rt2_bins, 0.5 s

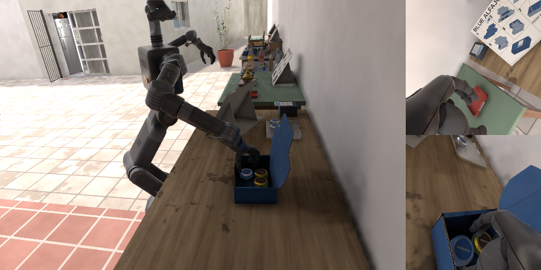R 145 -645 54, 0 0 -100, 97 24 0, 61, tips 15 9 125, 24 85 125, 7 85 125, -10 41 63, -22 40 56. L 425 310 342, 22 15 -96, -57 82 -1, 44, tips 15 -17 124, 23 -76 125, 6 -76 125, -10 -40 67, -21 -39 59. Base. Camera -364 -1472 664, 33 85 -42, 91 -40 -8

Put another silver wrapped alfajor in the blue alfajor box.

0 146 172 167 127 129 134 63 128 123 128 129 132 128 128 132 128 128 127 129 129 128 130 128 128 128 128 128 128 138 128 128 128 128 128 128 128 128 128 128 128 128 128 128 128 128 128 128
